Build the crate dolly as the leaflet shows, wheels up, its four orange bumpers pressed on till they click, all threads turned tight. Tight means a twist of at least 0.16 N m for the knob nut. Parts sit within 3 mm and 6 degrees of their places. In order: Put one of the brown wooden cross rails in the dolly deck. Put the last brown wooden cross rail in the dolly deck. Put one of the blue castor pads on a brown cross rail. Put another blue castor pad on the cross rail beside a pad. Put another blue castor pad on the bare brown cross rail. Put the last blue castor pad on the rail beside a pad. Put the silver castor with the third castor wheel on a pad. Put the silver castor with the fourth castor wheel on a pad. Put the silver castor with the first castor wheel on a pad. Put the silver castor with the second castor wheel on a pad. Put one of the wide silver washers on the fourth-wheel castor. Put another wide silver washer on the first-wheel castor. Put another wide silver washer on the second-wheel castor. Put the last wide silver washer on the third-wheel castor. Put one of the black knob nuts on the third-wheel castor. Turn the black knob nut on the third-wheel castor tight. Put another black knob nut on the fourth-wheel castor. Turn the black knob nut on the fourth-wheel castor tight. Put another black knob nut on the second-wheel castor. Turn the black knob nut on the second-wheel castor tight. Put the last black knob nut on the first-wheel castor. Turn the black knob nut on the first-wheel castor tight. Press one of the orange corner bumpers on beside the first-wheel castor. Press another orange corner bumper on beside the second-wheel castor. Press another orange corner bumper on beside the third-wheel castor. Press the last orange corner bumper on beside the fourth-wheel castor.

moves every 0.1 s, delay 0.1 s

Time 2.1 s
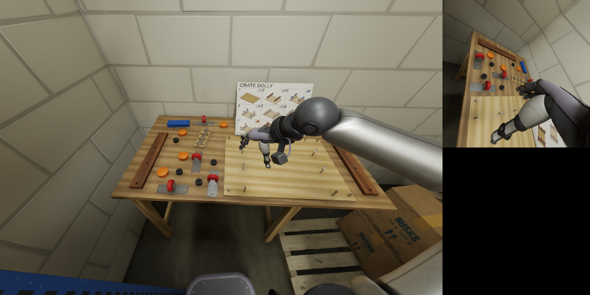C546 R521585324501600500433501574081t513490603i518589604m503590605r489590602e598552266 E496546

R425499506501485501500e453476542
R425499507501485501500e449481541
R425499506501485501500e445485538
R425499506500485501500e442490536
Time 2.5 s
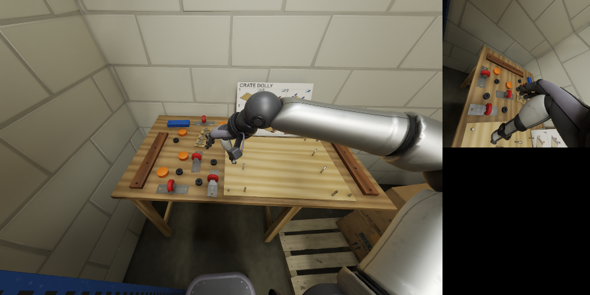C546 R496585326501600500421501561081t513490603i518589604m503590605r489590602e582542280 E496546

R425499506500485501500e440496533
R425499506501485501500e438501530
R426500505501485501500e436506527
R427500505501486500500e435511523
